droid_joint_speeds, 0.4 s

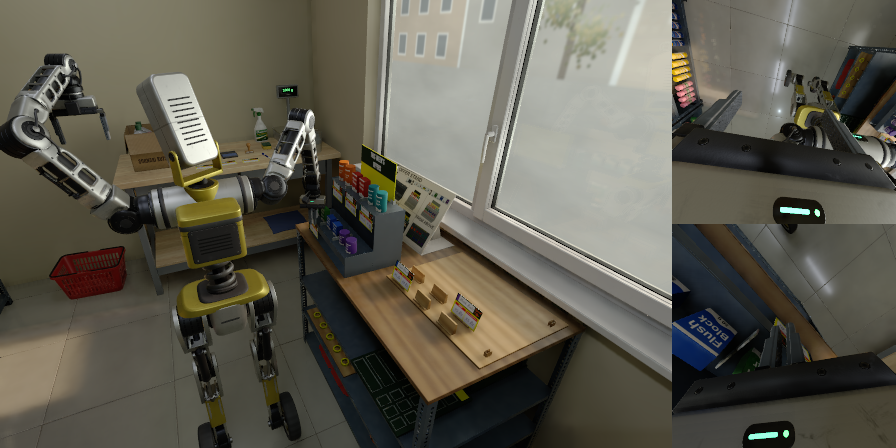R joints -36 147 -33 114 -9 24 173, 282 -455 110, -6 5 -100, 49 87 1, 8. L joints 8 146 26 85 -29 116 -159, 271 298 584, 0 0 -100, 0 -100 0, 110. Torso joints 465. Base. Camera -1066 53 874, 80 -37 -48, -42 -91 0

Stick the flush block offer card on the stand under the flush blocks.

[0.55, -0.29, -0.21, -0.18, -0.18, 0.55, -0.54, 0.92, 0.00, 0.00, 0.00, 0.00, 0.00, 0.00, 0.00, 0.00, 0.000, 0.000, 0.000, 0.000]
